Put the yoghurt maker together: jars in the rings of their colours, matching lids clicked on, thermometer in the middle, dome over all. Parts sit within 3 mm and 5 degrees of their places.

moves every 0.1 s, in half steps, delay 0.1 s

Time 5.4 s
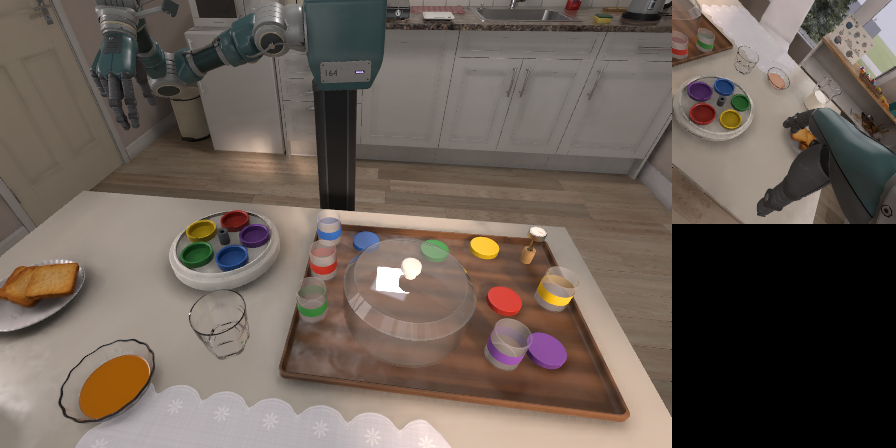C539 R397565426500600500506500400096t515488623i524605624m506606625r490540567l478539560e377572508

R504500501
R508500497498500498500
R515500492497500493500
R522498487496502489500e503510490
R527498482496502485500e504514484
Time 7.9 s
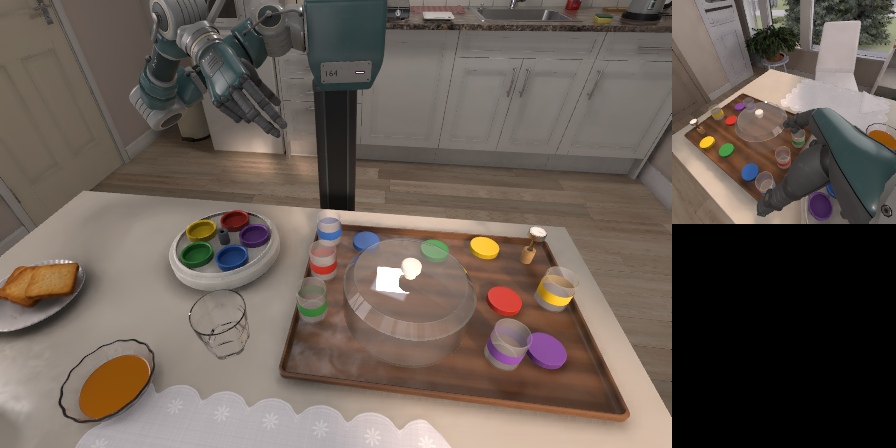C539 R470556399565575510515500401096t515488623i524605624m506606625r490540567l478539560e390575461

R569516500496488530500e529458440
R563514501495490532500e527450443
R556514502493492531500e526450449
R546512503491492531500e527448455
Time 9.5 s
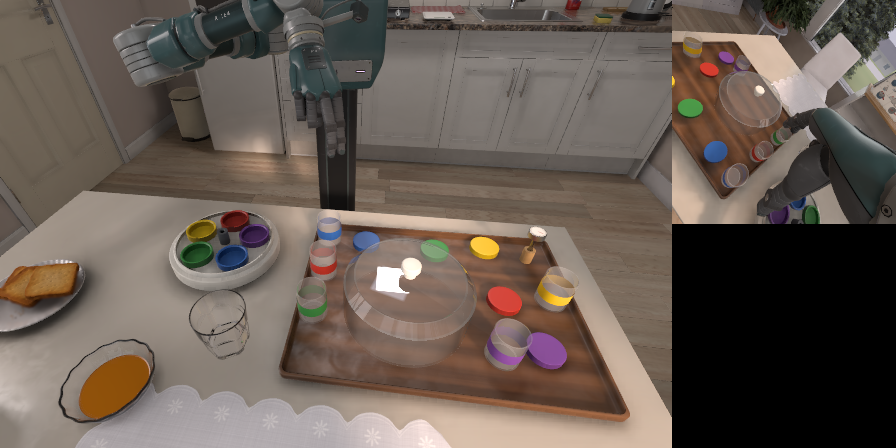C539 R492565395501600501527500404096t515488623i524605624m506606625r490540567l478539560e408541434

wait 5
R501500504
hold
hold
hold
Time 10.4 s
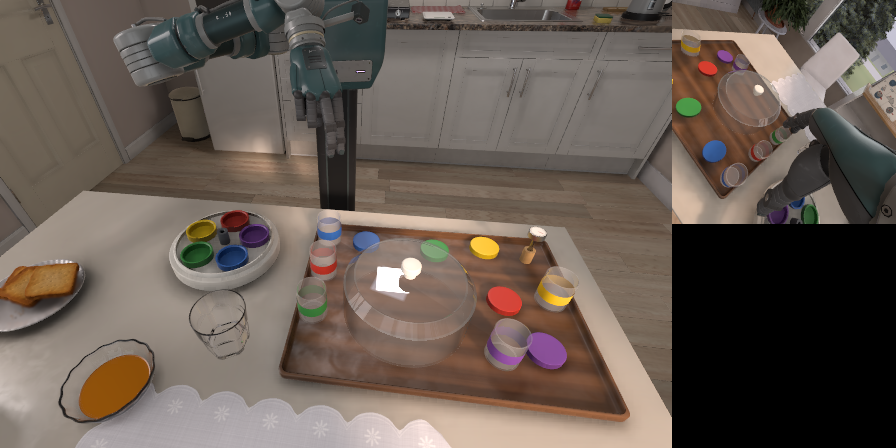C539 R492565396500600500526500404096t515488623i524605624m506606625r490540567l478539560e408541433

R502508502t500504501i500493501m500496500
R502520502t500509501i500488501m500491500
R502542502t500511501i500486501m500488500e491516507
R502560502t500513500i500488500m500488500
R502582502t500512500i500496500m500488500
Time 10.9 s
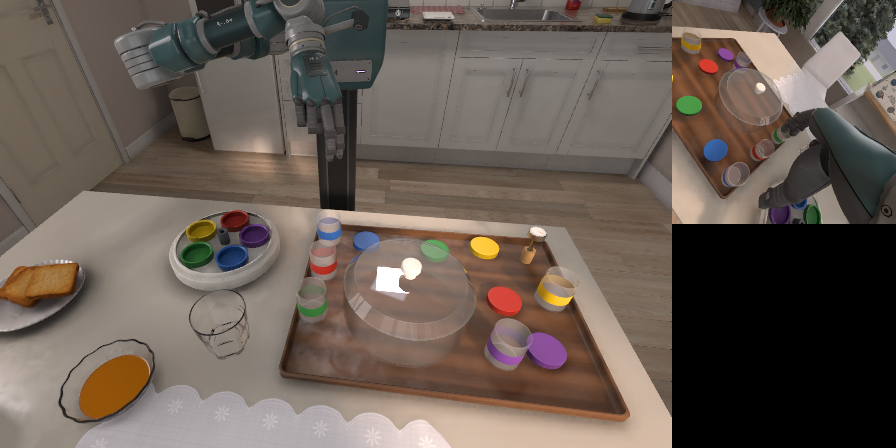C539 R492569396500600500526500404085t515496624i524594626m506598625r490540567l478539560e407543434

R502596502500498500500t500506500i500496500m500495500
R502606502t500504500m500495500
R502604502t500509500i500496500r500500499l501500499
R502592502t500502500i500499500l501500500e496542512
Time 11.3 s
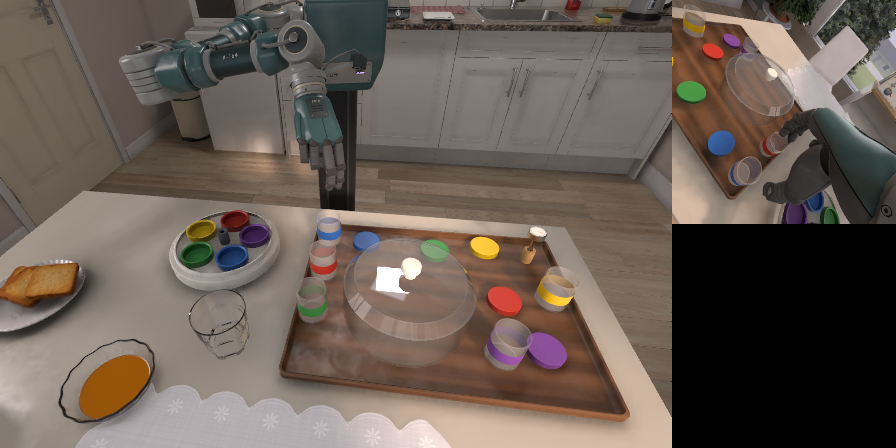C539 R492587395500600501527500404067t515506624i524587626m506588625r490540567l478539560e405552436

R502576502t500508500i500496500m500496500l500500499e494534511
R502552502498500500500t500497500i500501500m501500500l500500501e499522508
R502534502i500501500
R502514502m500501500
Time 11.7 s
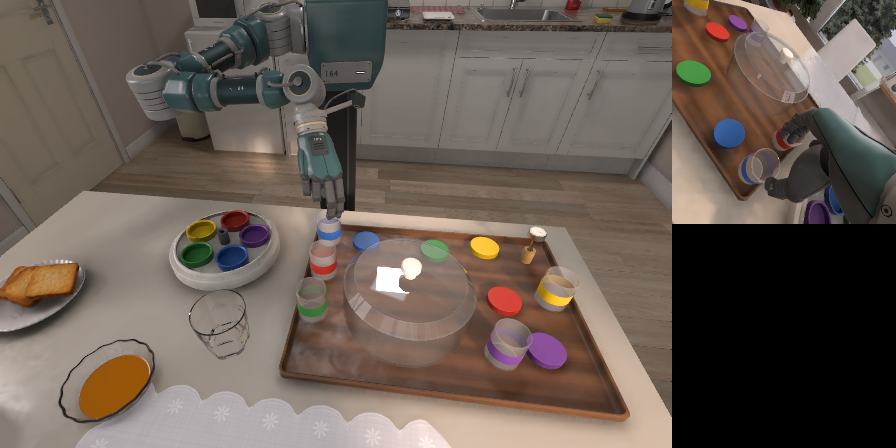C539 R492603395500600500527500404057t515512624i524584626m506584625r490540566l479539559e405559438

hold
Rt500499500
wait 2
R501512504
R501526506
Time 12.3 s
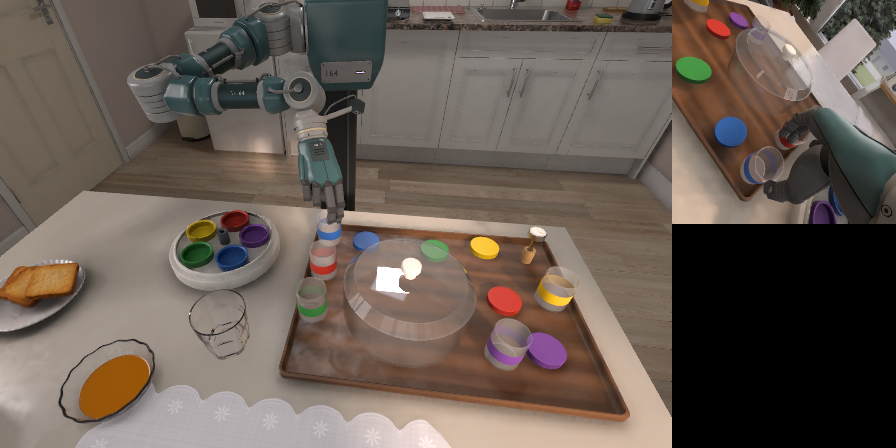C539 R492605395500600500527500404063t515508624i524586626m506586625r490540566l479539560e405560438

R501536506
R501534504t500503500i500498500m500497500
R502528502t500509500i500493500m500492500
R504520503t500512500i500489500m500488500
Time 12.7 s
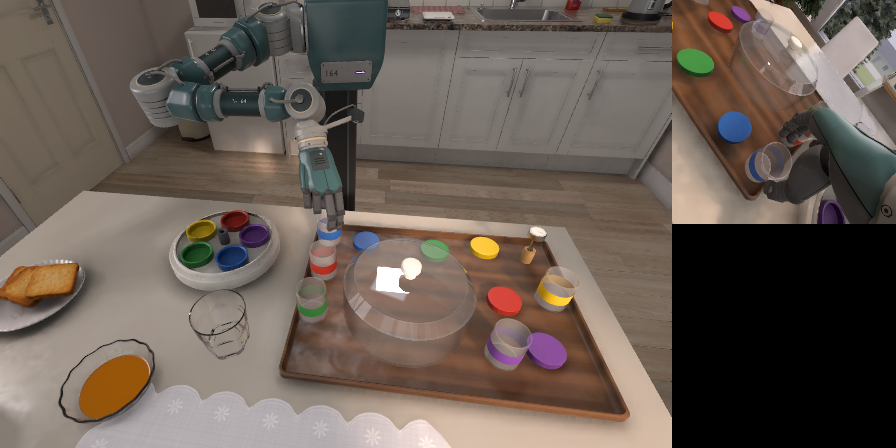C539 R492611396500600500527500404062t515508624i524586626m506585625r490540566l479539560e405564439

Rt500511500i500489500m500489500
R502504502t500502500i500500499m500499500l500500499
Rt501506499i500500499m500499499r500500498l500500498
Rt501511498i499499499m500497498r500500497l501500497
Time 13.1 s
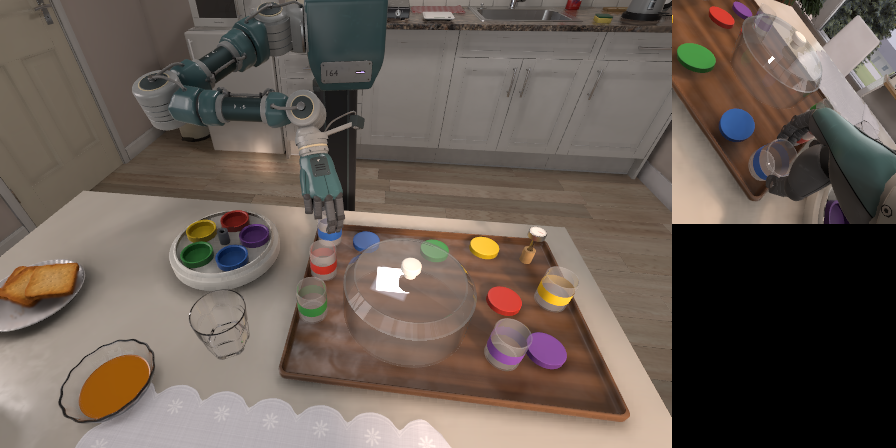C539 R492613396500600500527500404047t515515625i524577626m506577626r490540566l479539560e405565439

R502500502i499497500r500500497
Rt500511499i499494500m500492499r500500497l501501497
Rm500492499r500500497
Rl500500498
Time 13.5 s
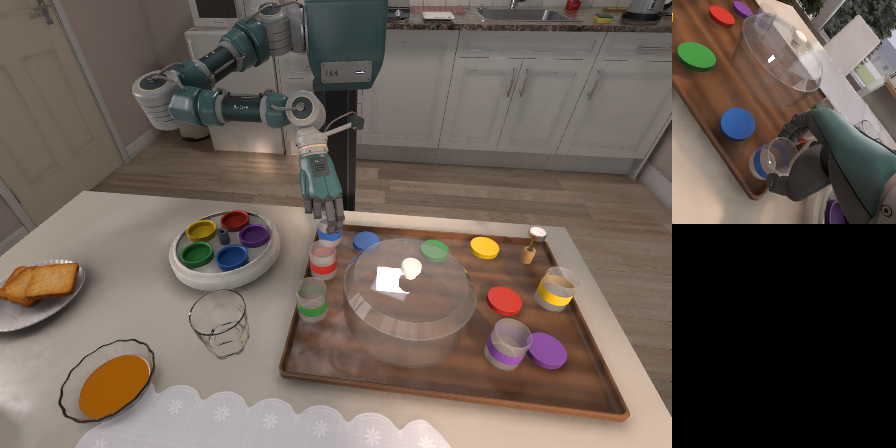C539 R492614396500600500527500404046t515517624i523579625m506578625r490540563l479539557e405565439

Rr500500497l500500498
hold
R502498502r500501497l500501498
R502490502
R500476502t500512498r500501498l500501498
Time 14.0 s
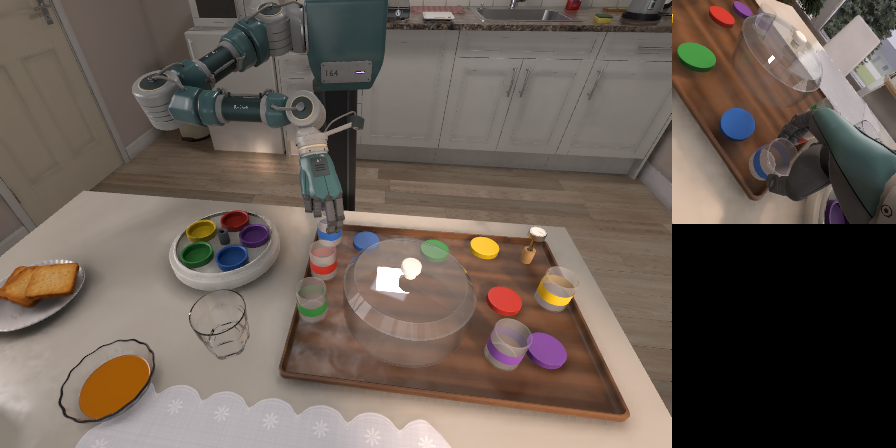C539 R492613396500600500527500404046t515517625i523578625m506577625r490540559l478540554e405565439

R496456497
R487444494e490468501
R470442485r500501499l500501499e472460512
R449450478
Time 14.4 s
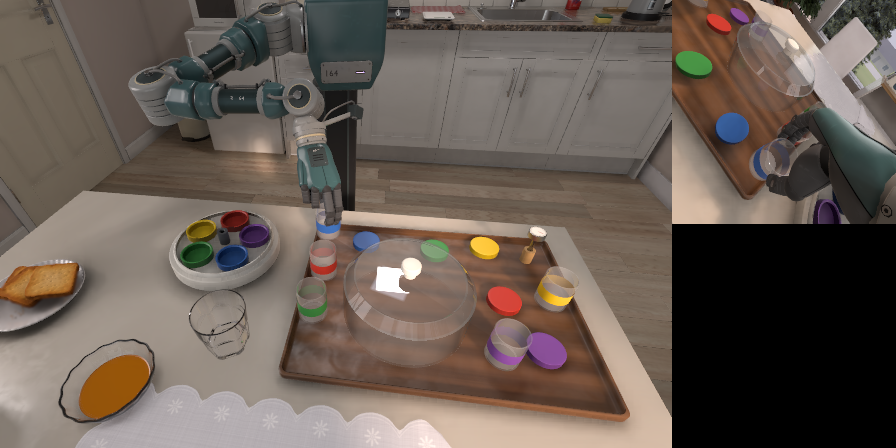C539 R491606395500600500527500404046t515517624i523578625m506577625r490541557l478541552e404561439

R426468467
R409484458i500495499r499501499
R401494455
R398498455
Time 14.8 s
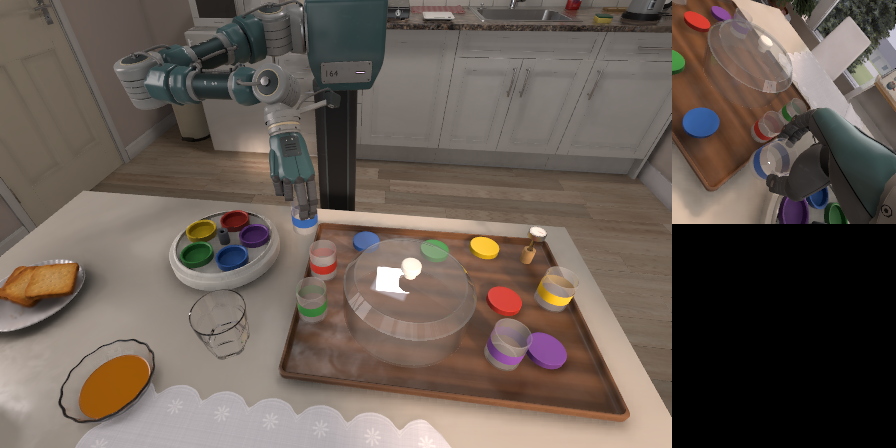C539 R478599389500600500527500404046t515517624i523577625m506577625r490542556l478542551e395556446

R399500455500500502500
R400500453
R411500459
R424500467e482490528
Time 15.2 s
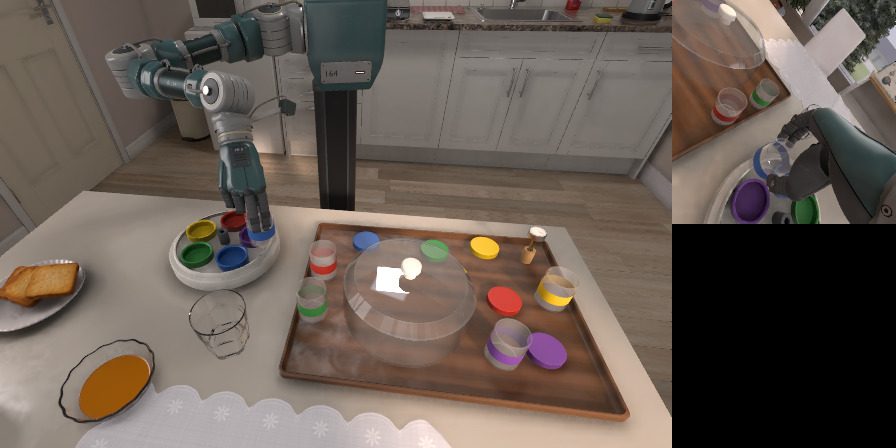C539 R457599380500600500527500404046t515517624i524577625m506577625r489543556l478542551e387554456

R449498478e487488518
R468498485
R487498494
R496498499
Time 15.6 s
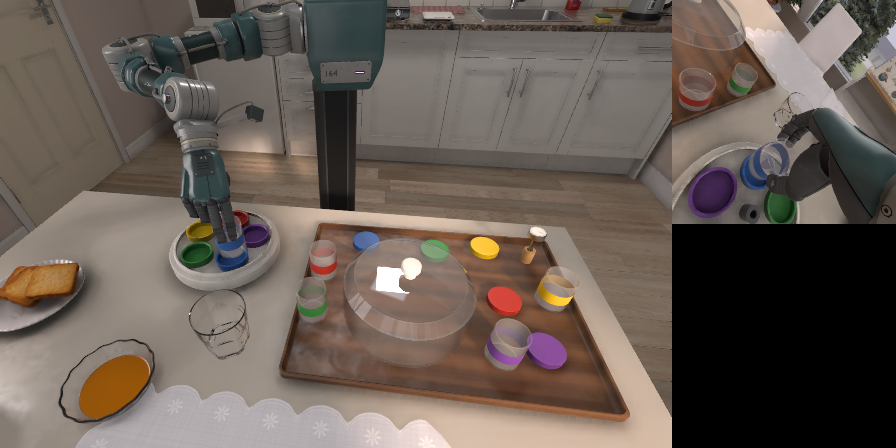C539 R445599374500600500527500404046t515517624i524577625m506577625r489543556l478542551e384552460

hold
hold
R501504506
R501510510
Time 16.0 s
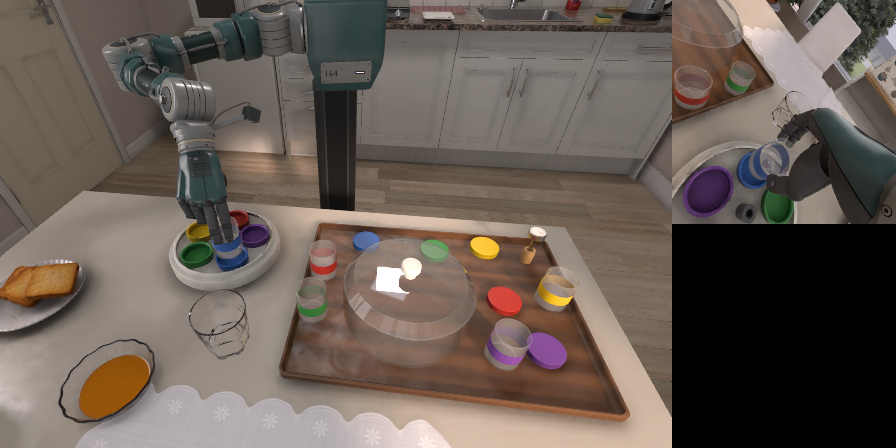C539 R444599374500600500527500404046t515517624i524577625m506577625r489543556l478542551e384552460

R500516512
R501520508
R501522504
R502520502
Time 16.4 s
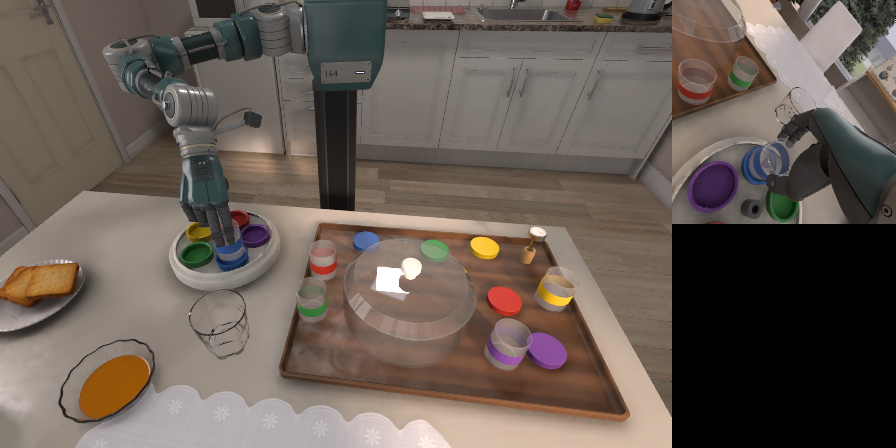C539 R444603376500600500527500404046t515517624i524577625m506577625r489543556l478542551e383553461

R502518502
R502516502t501509499i500497500m500495499
R502512502t500503500i500499500m500498500
R502506500t500499500i500501500m500501500
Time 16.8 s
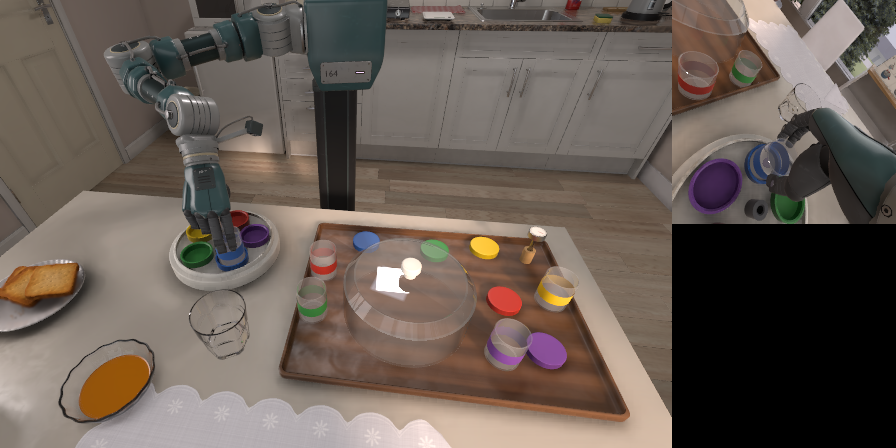C539 R444606376500600500527500404046t515517624i524577625m506577625r489543556l478542551e384554462

R502502502t500499500i500501500m500501500
Rt500498500i500502500m500502500
R502500502t500498500i500503500m500503500
Rt500494500i500506500m500506500r500499502l500499501
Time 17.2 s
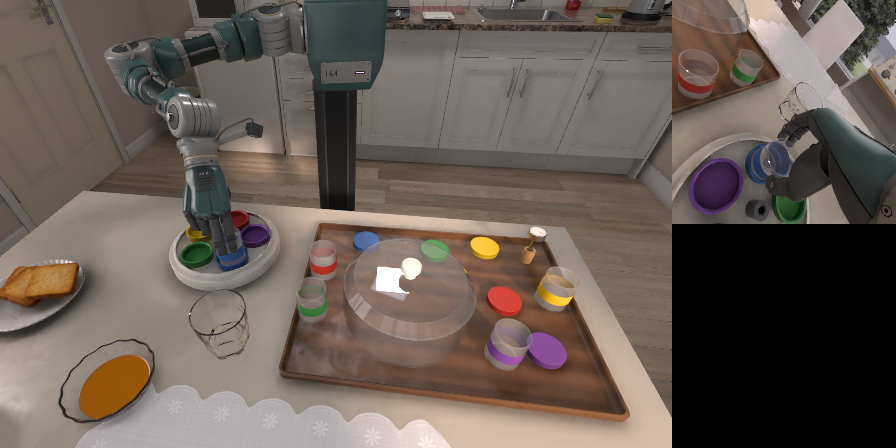C539 R444607376500600500527500404050t515514625i524579625m506579626r489543556l478542551e384554462

Rt500494500i500506500m500506500r501497503l500500503
Rr500498506l500499504
Rr500499504l501498506
R504494503r500500503
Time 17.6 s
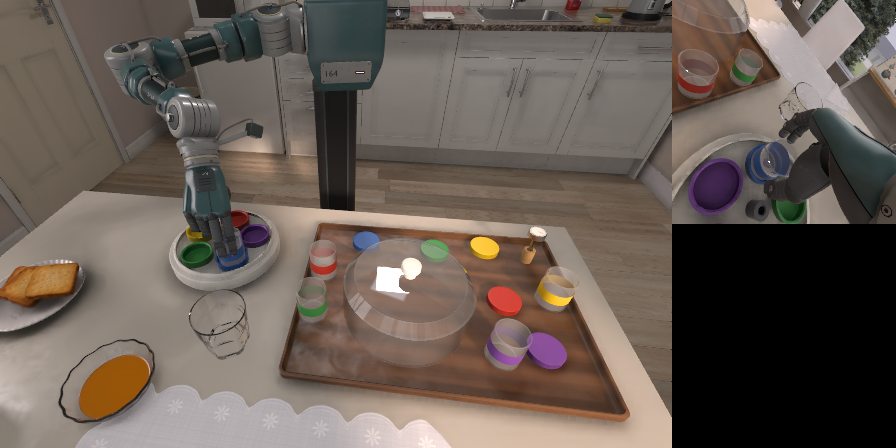C539 R444607375500600500527500404062t515508625i524585625m506585626r490540560l478541554e384554462

R506484501r500501504l501499502
R516472500r500500504l500500502
R531462498r500501503
R551462497r500500502
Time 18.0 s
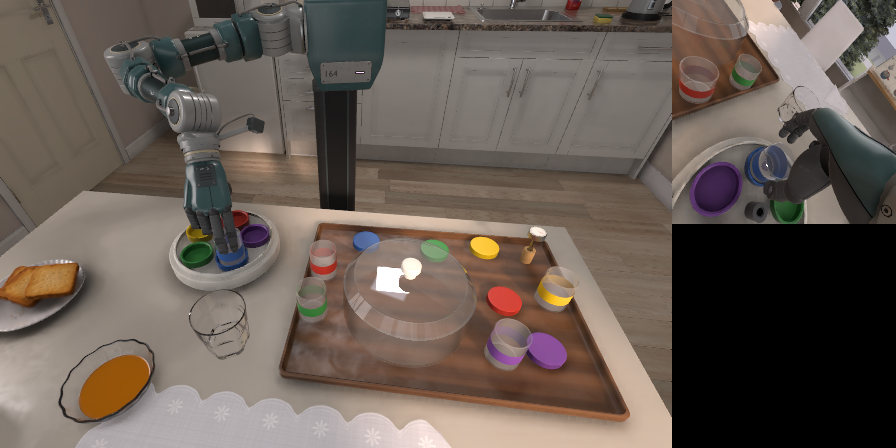C539 R446604375500600500527500404063t515508625i524586625m506585626r490540565l478540558e384554461

R574468495l501500501
R592484493
R604502493e550510437
R610516494l500499500e558512434
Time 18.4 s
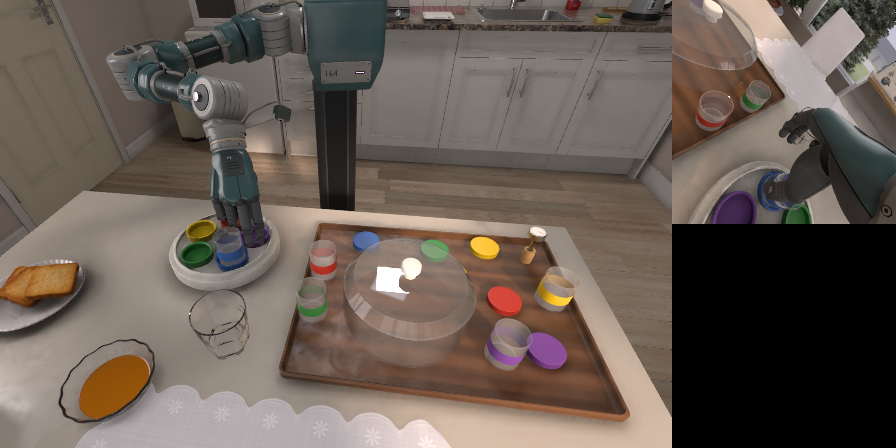C539 R458599374500600500527500404063t515508625i524586625m506585626r490540566l479540559e389554452

R612520494e564516435
R606520493e565518441
R592516493
R569512496
